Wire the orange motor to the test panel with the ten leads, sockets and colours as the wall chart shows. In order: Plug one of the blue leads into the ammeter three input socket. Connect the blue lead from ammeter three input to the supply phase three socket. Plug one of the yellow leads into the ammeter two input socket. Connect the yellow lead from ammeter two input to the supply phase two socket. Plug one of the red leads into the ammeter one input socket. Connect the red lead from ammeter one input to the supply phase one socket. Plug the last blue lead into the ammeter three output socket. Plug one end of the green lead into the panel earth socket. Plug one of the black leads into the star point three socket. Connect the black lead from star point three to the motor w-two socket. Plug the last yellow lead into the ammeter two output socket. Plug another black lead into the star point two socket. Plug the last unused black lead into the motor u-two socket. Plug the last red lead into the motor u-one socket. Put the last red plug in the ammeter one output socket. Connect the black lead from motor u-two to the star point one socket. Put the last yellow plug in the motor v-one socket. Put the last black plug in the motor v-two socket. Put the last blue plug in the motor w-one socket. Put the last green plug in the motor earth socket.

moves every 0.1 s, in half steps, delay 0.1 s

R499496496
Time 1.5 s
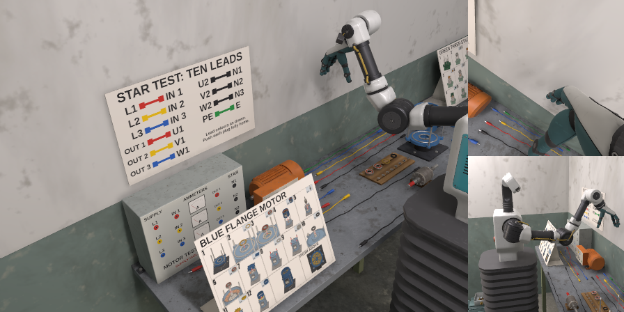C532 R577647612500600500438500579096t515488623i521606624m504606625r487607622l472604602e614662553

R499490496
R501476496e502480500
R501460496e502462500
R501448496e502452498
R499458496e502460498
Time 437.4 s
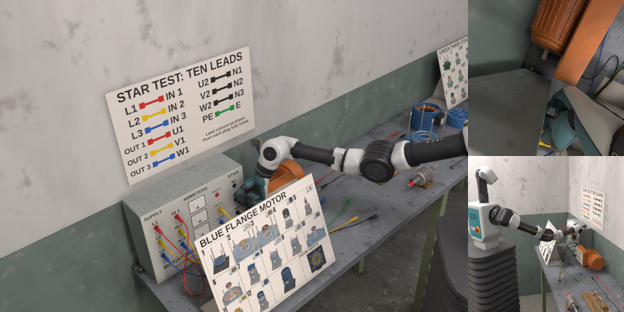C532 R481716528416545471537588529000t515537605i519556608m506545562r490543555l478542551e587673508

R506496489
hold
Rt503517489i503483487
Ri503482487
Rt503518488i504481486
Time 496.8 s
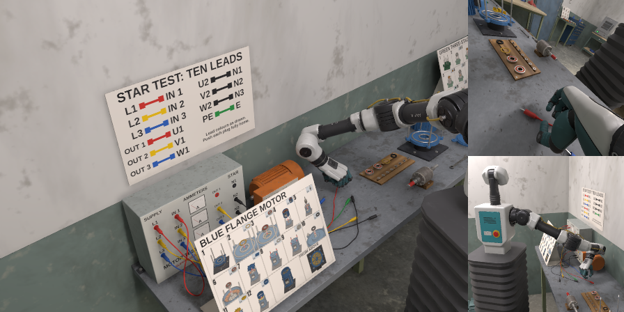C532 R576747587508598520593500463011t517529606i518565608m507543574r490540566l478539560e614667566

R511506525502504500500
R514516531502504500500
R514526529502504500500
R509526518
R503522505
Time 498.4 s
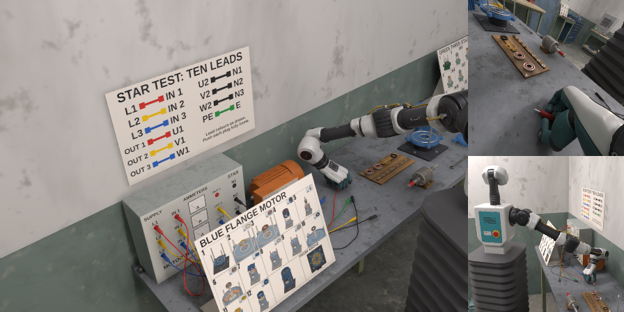C532 R579755594509597521592501460004t518533606i518560607m507543574r490540566l478539560e612672563

Rt500503501i500496501
Rt500500501i500498500
Rt501506497i501494497m500500498r500501499l501500499
Rt502513492i503487491m500500497r500500497l501500497
Rt502519488i504483487m500500497
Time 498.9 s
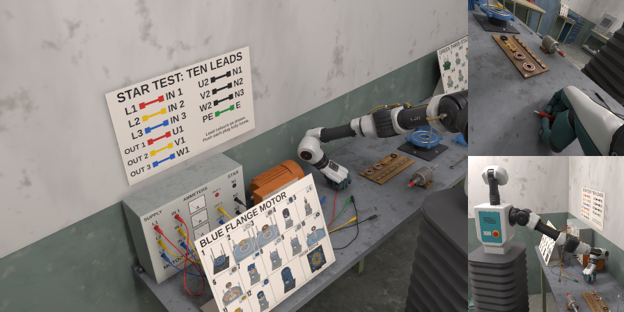C532 R579755594509597521592500460000t518535606i519556607m507543573r490540565l479539559e612672563

Ri504484489m500500497r500500497
Rt502518490i504483490m500500497r500500497l501500497
Rm500500497
Rm500500497r500500497
Ri504483489m500500497r500501497l500500498
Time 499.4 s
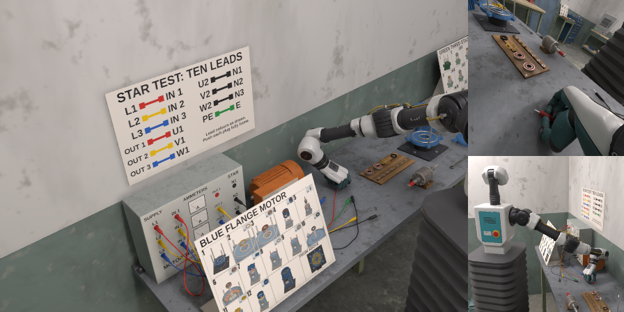C532 R579755594509597521592500460000t518537605i519555607m507544569r490540561l479539555e612672563

R500496498
R500490498m500500497r500501498l500501498
R499478496
R495464493502500500500t501514492i503486491m500500497r500501498l500501498
R491454486506498501500t500510495i502490494r500501498
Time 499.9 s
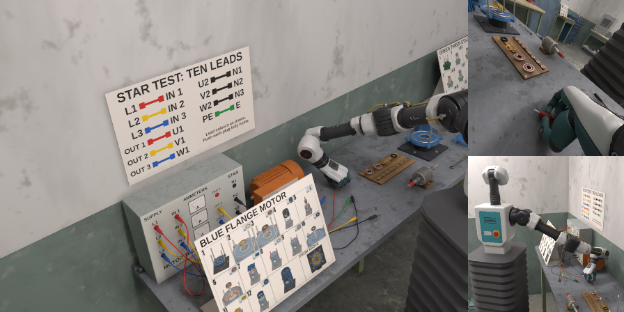C532 R579753593509597521592500460000t518537605i519555607m507544564r490541558l479540552e613671564

R484448476510498502500t500507497i502492496m500501498l500501499
R477442463514496503500r500501499
R471434453515494505500r499502499l500501499
R463428443517492508500
R456428436518490512500t501510494i500490494l500501500
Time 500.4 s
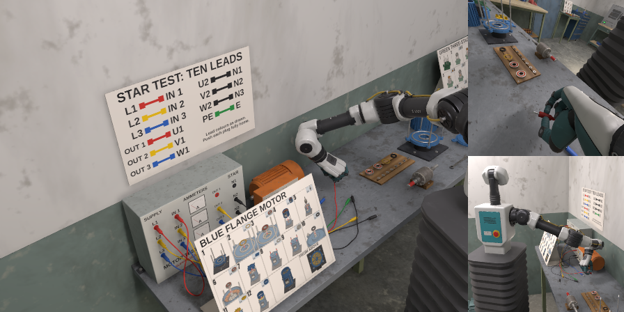C532 R573739586504595532593508464000t518536606i520555608m507545562r490543556l478541551e615661569

R451430431517488516500t502512493i501488493
R448434426516486522500t502514491i502487491
R446436426511482525500t502516490i503485490
R445440428507480528500t502517489i504483488
R443444431503476527500t502518489
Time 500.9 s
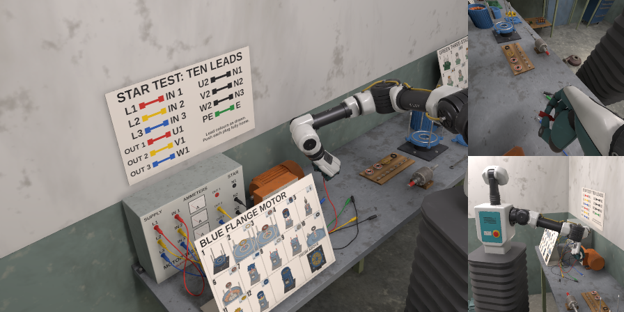C532 R559721568483588544593529479000t518536605i519555607m507545562r490543555l478542551e612653571

R442446435499474526500
R441450439493472525500t502516490i504484489
R442458445491470525500t501512493i502488492m500501500l500500499
R437462448489470522500t501508496i502492495m500501499r500501499
R435466450487470522500t500507496m500501500
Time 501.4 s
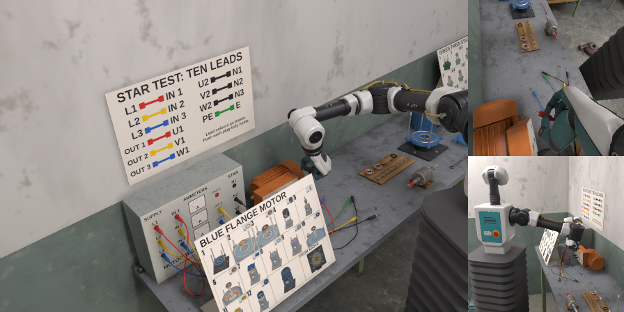C532 R542709553453582533587550500000t518536606i520555607m507545562r490543555l478542550e608653570

R432468451488470520500t501509495l501500500
R430472451488468520500t501508495
R423476447488468520500t501509495i500491495r500499501
R419480445487470522500t502511494i501490494l500500501
R416484442487472522500t502513493i502488493
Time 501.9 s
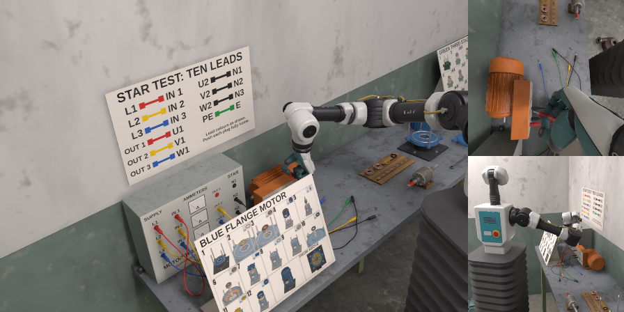C532 R523702539434574508574565515000t518536606i519555607m507546562r490543555l478542550e602664564

R414490440489472522500t502515492i503486491m500499501
R413496435491474523500t502517490i501484489
R414502433493478523500t503518488i504483487
R418504434496480522500
R420508433498482520500
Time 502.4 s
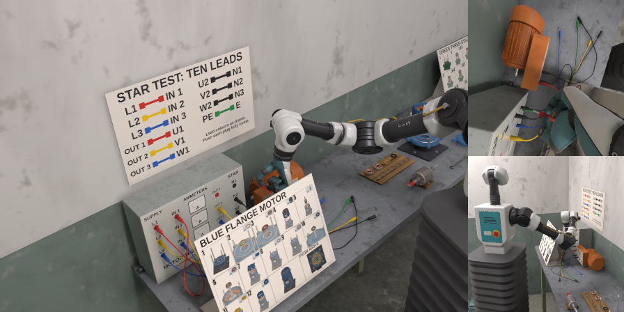C532 R500701522421560485556579524000t518536606i519555608m507545563r490543556l478542551e591677549

R425508438498484518500t502518489
R436508444499488516500
R450506455497490514500
R461504463498492510500
R473502474501494506500
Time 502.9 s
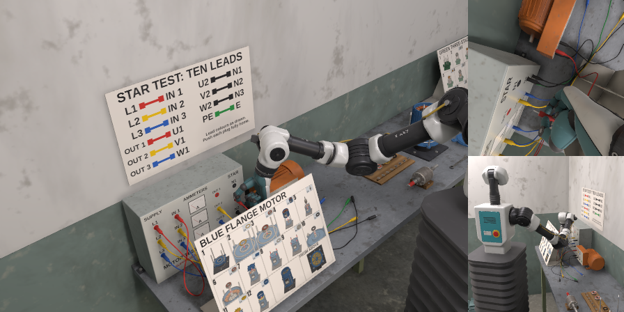C532 R482703508417549474542586529000t518537605i519555608m507545563r490543556l478542551e582684532

R483500482501498504500t502516490i504484488
R494500491499498504500t501512493i503487491m500501499r500501499l501500499
R499496496500500502500t501507496i502491494
Ri502492495
R502496498
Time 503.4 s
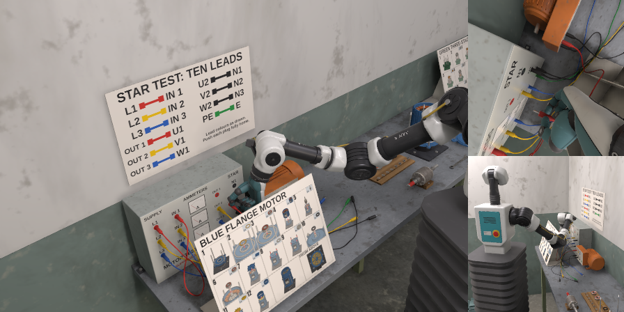C532 R478703505416547472539587530000t518536605i519555608m507546562r490544555l478542550e580685528

Rl500500501
hold
hold
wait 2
R504496499
R506496499
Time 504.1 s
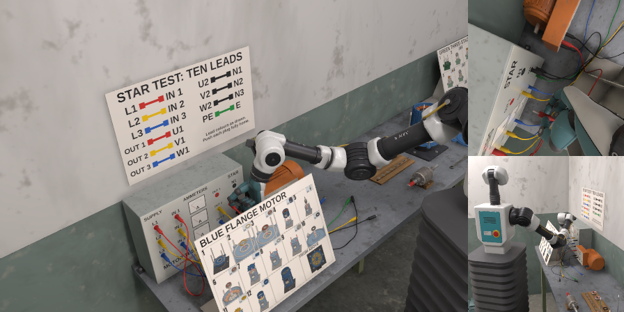C532 R478704505416547472539587530000t518536605i520555608m507546562r490544555l478542551e579685527

hold
hold
hold
R490496510496502499500
R479494522494502499500
R476494526494502499500
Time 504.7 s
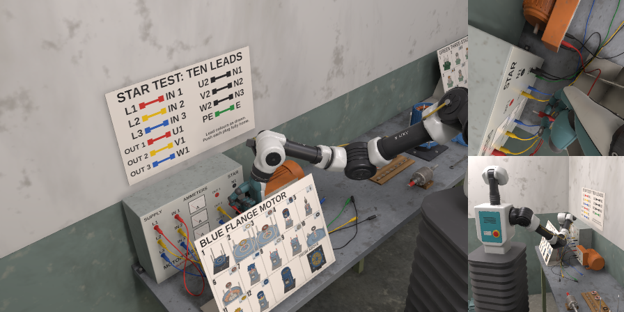C532 R478704505416547472539588529000t518536605i520555608m507546562r490544555l478542551e579685528

R481496523495502497500
R486496518496504497500
R489494512496502499500
R494494507
R497496504
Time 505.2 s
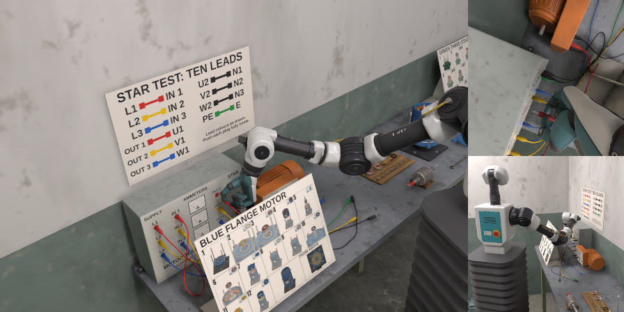C532 R472703511416547472541588524000t518536605i520555608m507546562r490544555l478542551e576680529

R500496502500502500500
hold
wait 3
R504496499
R504494501
R501494504
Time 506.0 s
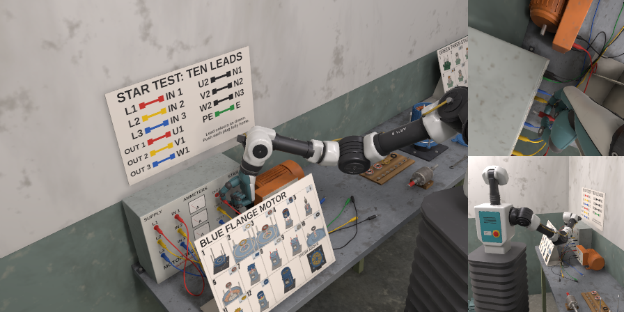C532 R471703512416547472542588523000t518536605i520555608m507546562r490544555l478542551e575680529

R499496506
R497496505
R497496505
R497494505
R499496506502498502500
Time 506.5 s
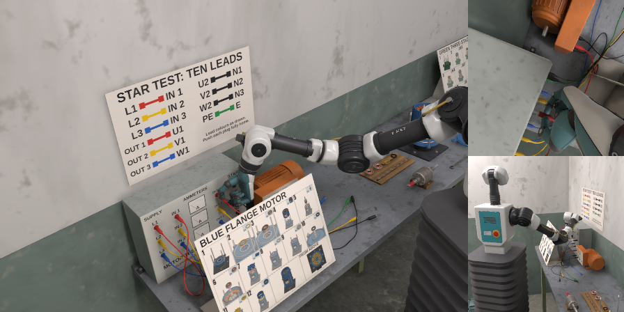C532 R470703514416547472542588523000t518536605i520555608m507546562r490544555l478542551e575679529

R501496504
R501496504
hold
Rt501510496i501490493m500499501r500499501
Rt502512494i502488491
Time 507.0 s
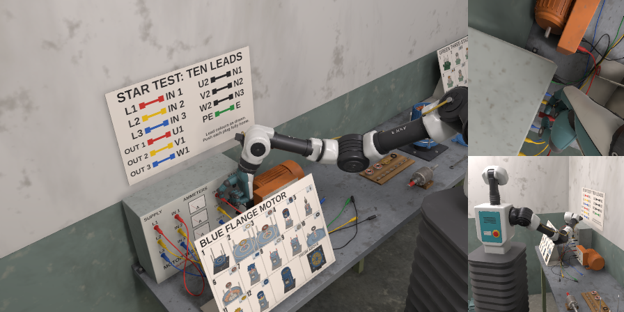C532 R470703515416546471541588524000t518536606i520555608m507546562r490544555l478542551e575678530

Rt502514493i502486490
Rt503516491i503485488
Rt503517490i504483487
Rt503518489
hold
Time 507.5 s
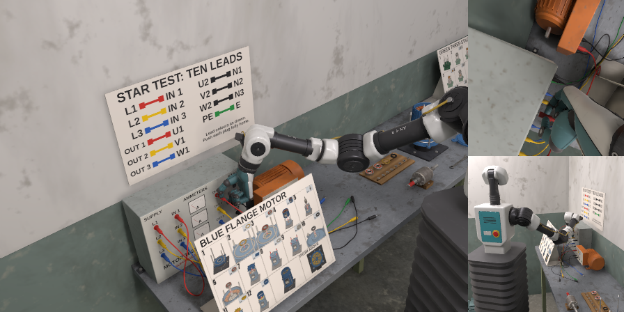C532 R470703515416546471540588524000t518536606i519555608m507545563r490543556l478542551e575678530

hold
R501498504
R496496507
R493496513502500500500
R491496516504498501500
R491494516504498503500
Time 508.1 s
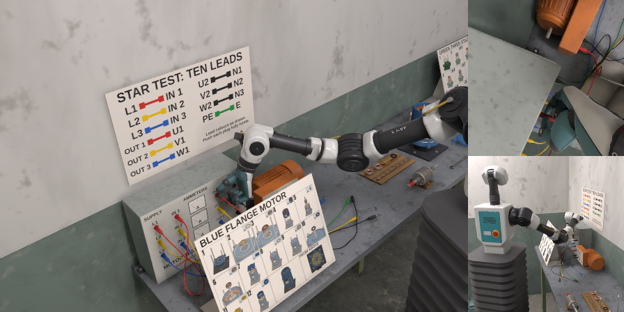C532 R469703516416546471540588524000t518536605i519555608m507545563r490543556l478542551e574678530

R490494518503498505500
R491494516505498505500
R491494516505498503500
Rt505517491i504482486
hold
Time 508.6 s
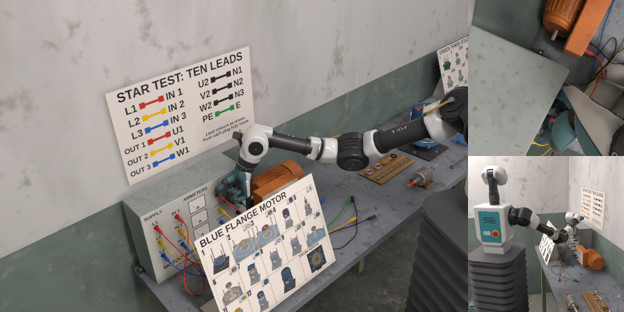C532 R468703517416545471538588528000t516537605i519556608m507545563r490543556l478542551e574677530

R496494509502500502500t504518489i504482487
hold
hold
R502494500
R508496491
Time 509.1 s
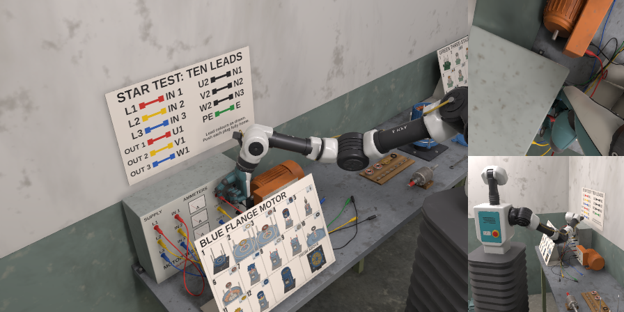C532 R468703517416545471537588528000t516537605i519556608m507545563r490543556l478542551e574677530

R508496489
R508496491
Rt503514492i503486490m500500499r500501499
hold
Rt503516490i504484488
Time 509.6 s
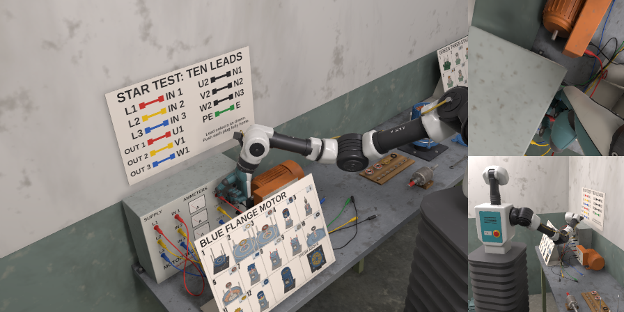C532 R468703517415545471537588528000t517537605i519555608m507545563r490543556l478542551e575678530

Rt502518488i504482487
hold
R505496495t501510495i502490494
R502496498t500500501i500499500
R507494495t500498500i500502500
R517494489t500496500i499504500
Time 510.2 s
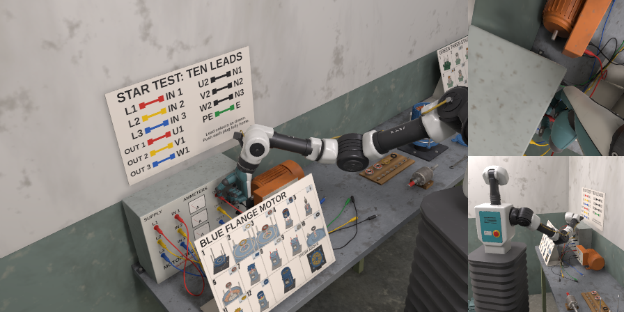C532 R468703517416545471537588528000t517536606i519555608m507545562r490544555l478542551e575678530

R526492481t500491500i499510499m500499503r500499502l500499501
R533490476t500494500m500498507r500497504l501498505
R538490473i499505499m500498507r500497507l501499504
R539490471i500501500m499499507r500499504l501499506
R534492472m499501506r500500502l501499504
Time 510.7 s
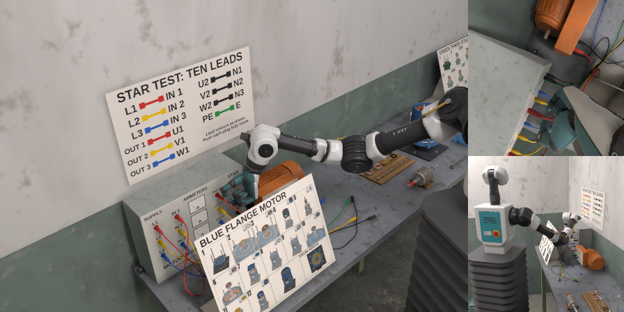C532 R474702512415545471537588528011t517529606i517565608m507543568r490541560l478540554e579681532

R528494475r500500502
R520494480
R513494486t500500501r500500502l500500501
R508494491r500500502l500500501
Rr500500502
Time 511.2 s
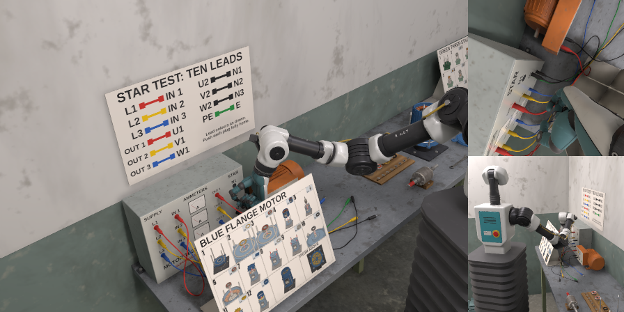C532 R480701507415545471537588528011t518529606i518565608m506544574r490541563l479539559e582684532

Rr500500502
hold
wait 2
R513498507501502496500
R527498516499504494500
R548498532500506488500
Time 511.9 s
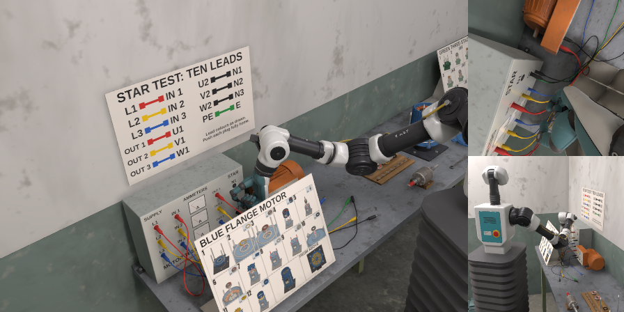C532 R481701507416546471538588528011t518529607i518565608m506544574r490541566l479539559e582684532

R566500546502508480500
R581502555503512476500
R590506559502514472500
R594512558502514470500
R595518556504514470500
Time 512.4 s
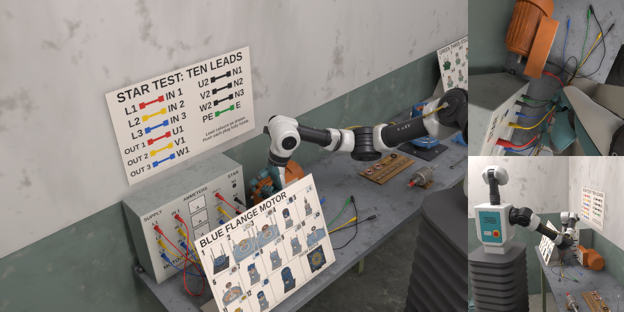C532 R499703520423560479555580525011t518529607i518565608m506544574r490541566l479539559e590679546

R597522553504516468500
R596526548504516468500
R597530542507516467500
R598532539507518467500
R597536534507520467500
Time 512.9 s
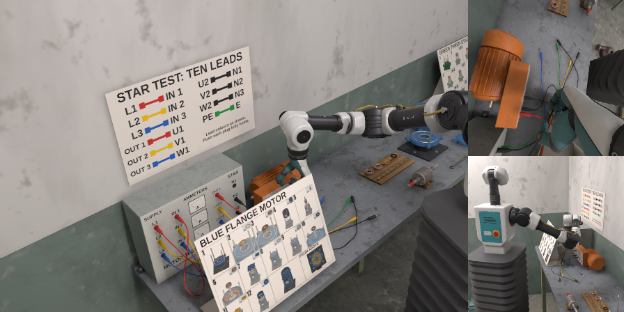C532 R524710534440579492577561519011t518529607i518565608m506544574r490541566l479539559e602670561

R598540532507520467500
R596544530507520467500
R594546528509522467500
R592550527509524467500
R593550525508524469500
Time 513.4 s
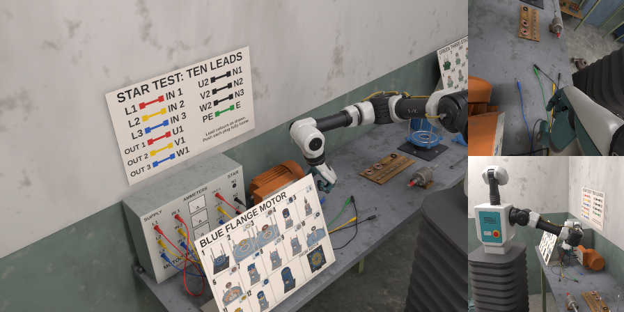C532 R550722543464593506593535506011t518529607i518565608m506544574r490541566l479539559e611661568

R593550525506524471500
R593552523506524471500
R589550522506524473500
R583548521507524475500
R568546518506520481500
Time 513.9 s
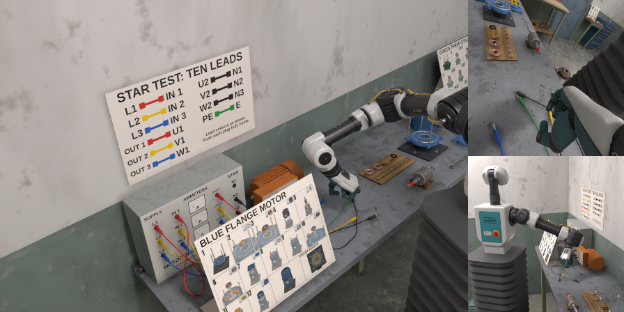C532 R575736550492598517599510486011t518529607i518565608m506544574r490541566l479539559e618660570

R549544512505514487500
R527536506502508492500
R510524500
R500510498
hold
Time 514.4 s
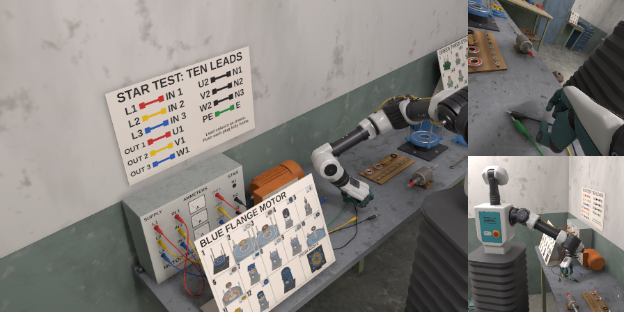C532 R587747554505598520597500475011t518529607i518565608m506544574r490541566l479539559e623667568

R498498498
hold
hold
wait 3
R496498497
hold
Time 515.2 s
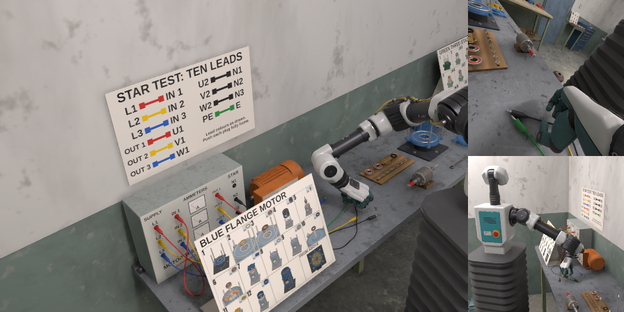C532 R587747553505598520597500475011t518529607i518565608m506544574r490541566l479539559e624668568

hold
hold
R502508502
R505522507502500498500
R506528509
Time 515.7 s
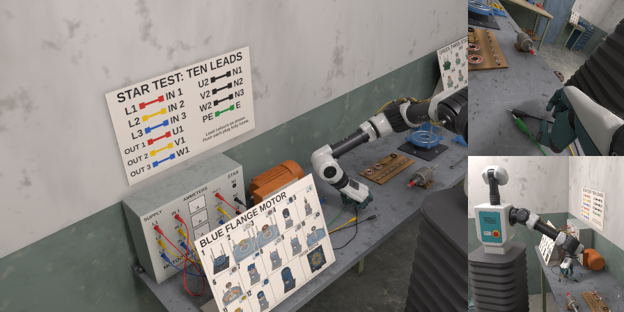C532 R586749554505598520597500476011t518529607i518565608m506544574r490541566l479539559e624669568

R504526509
R503520505
R504514501
R513506505502500500500
R526500512506500499500
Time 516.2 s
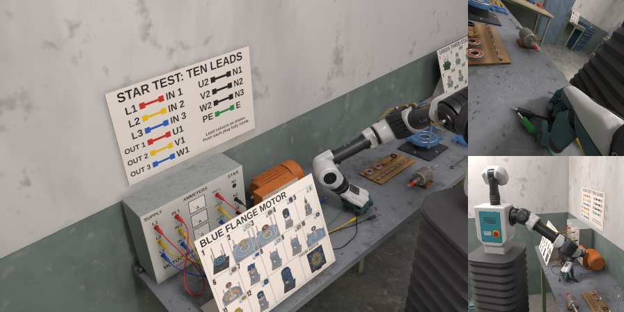C532 R588755556505598521597500475011t518529606i518565608m506544574r490541566l479539559e625674565

R535500517509500498500
R535500517509500498500
R535500517509500498500
R535500517509500496500
R535500517509500496500
